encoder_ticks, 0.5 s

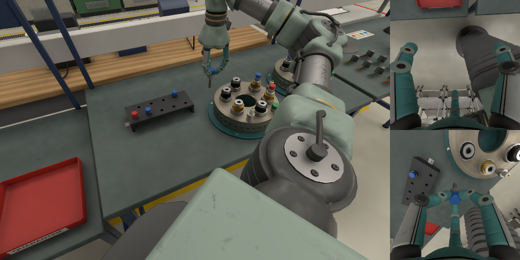R joints 95 84 -77 94 -140 137 -17, 375 -563 235, 1 0 -100, -91 42 -1, 16, tips 0 -16 145, 13 8 146, -14 8 146. L joints 117 34 -78 117 -103 128 -47, 355 126 364, 0 0 -100, 0 -100 0, 142, tips 0 82 147, 71 -41 147, -71 -41 147. Torso joints 417. Base. Head -53 49. Camera 72 -65 582, 39 -53 -75, -80 -60 0
3132,3009,1170,3123,452,3607,1859,16,0,-16,145,13,8,146,-14,8,146,3384,2434,1156,3377,882,3504,1517,142,0,82,147,71,-41,147,-71,-41,147,417,0,0,2048,1445,2601

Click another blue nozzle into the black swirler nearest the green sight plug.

3120,3217,1199,3189,437,3642,1692,28,0,15,125,-22,-14,112,23,-12,114,3384,2435,1155,3376,881,3504,1515,142,0,82,147,71,-41,147,-71,-41,147,417,0,0,2048,1445,2602
